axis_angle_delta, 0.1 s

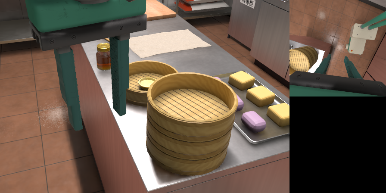R -77 -464 1159, 0 0 -100, 0 100 0, 56. Camera -407 -342 1419, 71 -43 -56, -51 -86 2

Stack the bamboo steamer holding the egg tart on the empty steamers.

position: 4.4 -2.5 -1.4; rotation: 0.01 -0.01 1.00 0.5; gripper: 4.0
